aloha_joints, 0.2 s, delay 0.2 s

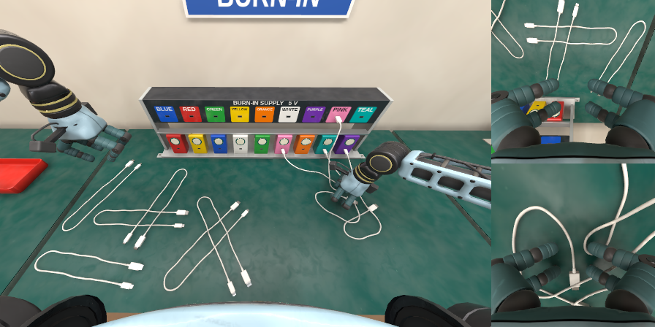R joints 104 78 -123 115 87 -64 71, 417 -326 -1, 8 11 -99, 82 -58 0, 34, tips 19 -25 110, 19 25 110, -19 25 110, -19 -25 109. L joints 132 76 -114 112 105 -101 -54, 407 345 213, 0 0 -100, 0 100 0, 33, tips 19 25 110, 19 -25 110, -19 -25 110, -19 25 110. Torso joints 625. Base. Head 0 50. Camera 130 0 521, 64 0 -77, 0 -100 0
[2.296, 1.319, -1.994, 1.949, 1.836, -1.769, -0.950, 0.30, 0.019, 0.025, 0.110, 0.019, -0.025, 0.110, -0.019, -0.025, 0.110, -0.019, 0.025, 0.110, 1.822, 1.361, -2.150, 2.006, 1.516, -1.121, 1.246, 0.31, 0.019, -0.025, 0.110, 0.019, 0.025, 0.110, -0.019, 0.025, 0.110, -0.019, -0.025, 0.109, 0.625, 0.000, 0.000, 0.000, 0.001, 0.874]

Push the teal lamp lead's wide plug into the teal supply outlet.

[2.297, 1.320, -1.994, 1.951, 1.836, -1.770, -0.949, 0.30, 0.019, 0.025, 0.110, 0.019, -0.025, 0.110, -0.019, -0.025, 0.110, -0.019, 0.025, 0.110, 1.879, 1.328, -2.100, 2.014, 1.554, -1.284, 1.283, 0.31, 0.019, -0.025, 0.110, 0.019, 0.025, 0.110, -0.019, 0.025, 0.110, -0.019, -0.025, 0.110, 0.625, 0.000, 0.000, 0.000, 0.000, 0.873]
